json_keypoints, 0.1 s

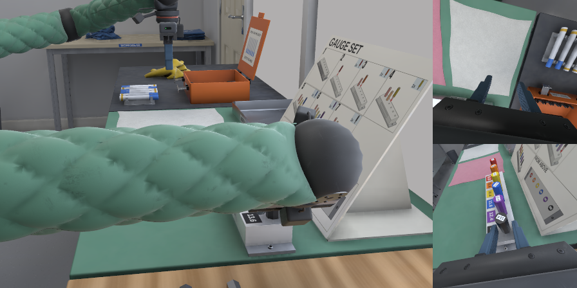R 837 -416 60, -4 79 -62, 100 5 0, 29. L 688 371 152, 0 0 -100, -3 100 0, 54. Base. Camera 692 -1043 362, 9 95 -31, 100 -10 0
{"right": {"points": [841.7, -510.5, 134.4, 812.6, -417.4, 60.3, 861.7, -414.9, 60.4]}, "left": {"points": [687.7, 371.2, 272.3, 686.8, 408.5, 152.4, 689.0, 334.1, 152.3]}, "base": [0.0, 0.0, 0.000]}

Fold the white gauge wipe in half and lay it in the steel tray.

{"right": {"points": [841.8, -511.2, 136.4, 809.7, -418.2, 62.4, 864.8, -415.5, 62.4]}, "left": {"points": [687.9, 371.2, 272.2, 687.1, 408.5, 152.3, 688.9, 334.1, 152.2]}}
